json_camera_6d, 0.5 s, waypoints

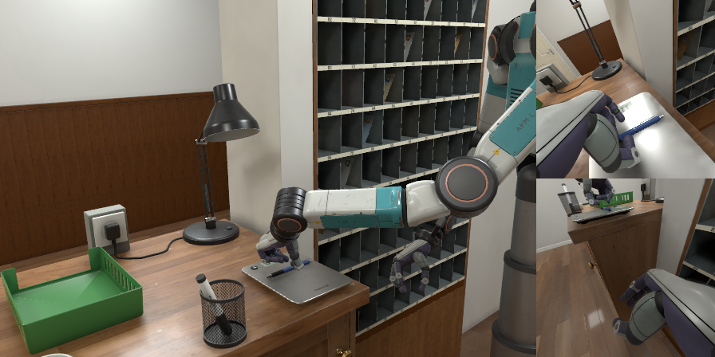R 383 290 1216, 3 88 -48, -97 13 18, 30, tips 15 25 122, 21 70 123, 4 71 122, -12 71 120, -28 72 108. L 48 203 1074, 28 87 42, 60 18 -78, 11, tips 17 -27 104, 18 -68 105, 6 -36 87, -9 -31 78, -18 -32 70. Camera 1407, -3 -97 -25
{"right": {"position": [0.383, 0.290, 1.216], "rotation": [-0.223, -0.460, -0.860, -0.974, 0.131, 0.183], "gripper": 0.030, "thumb": [0.015, 0.025, 0.122], "index": [0.021, 0.070, 0.123], "middle": [0.004, 0.071, 0.122], "ring": [-0.012, 0.071, 0.120], "little": [-0.028, 0.072, 0.108]}, "left": {"position": [0.048, 0.203, 1.074], "rotation": [0.751, -0.464, 0.470, 0.600, 0.183, -0.779], "gripper": 0.011, "thumb": [0.017, -0.027, 0.104], "index": [0.018, -0.068, 0.105], "middle": [0.006, -0.036, 0.087], "ring": [-0.009, -0.031, 0.078], "little": [-0.018, -0.032, 0.070]}}

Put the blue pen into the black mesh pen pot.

{"right": {"position": [0.382, 0.290, 1.216], "rotation": [-0.225, -0.461, -0.859, -0.974, 0.132, 0.185], "gripper": 0.030, "thumb": [0.015, 0.025, 0.122], "index": [0.021, 0.070, 0.123], "middle": [0.004, 0.071, 0.122], "ring": [-0.012, 0.071, 0.120], "little": [-0.028, 0.073, 0.108]}, "left": {"position": [0.050, 0.225, 1.080], "rotation": [0.751, -0.464, 0.470, 0.600, 0.182, -0.779], "gripper": 0.010, "thumb": [0.017, -0.026, 0.104], "index": [0.018, -0.068, 0.105], "middle": [0.006, -0.036, 0.087], "ring": [-0.009, -0.031, 0.077], "little": [-0.017, -0.032, 0.070]}}
